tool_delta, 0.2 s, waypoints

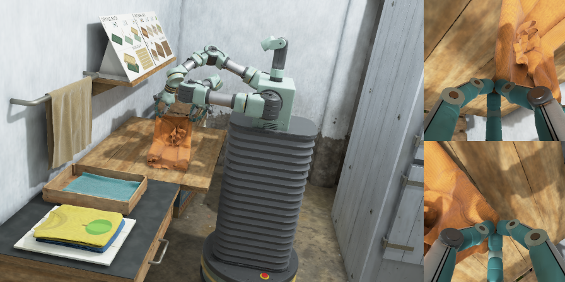R -207 642 2046, -28 95 15, -34 -25 91, 1, tips 0 -8 147, 8 6 148, -7 6 147. L -31 644 2039, -39 91 15, -39 -2 -92, 3, tips 0 9 147, 8 -5 147, -8 -6 148. Base. Camera 1593, 4 35 94, 99 -11 0

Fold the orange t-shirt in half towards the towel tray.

R499503501500500500536t500527481i466479469m532480470 L499497501500500500532t500473481i467519470m533521470 B500511500
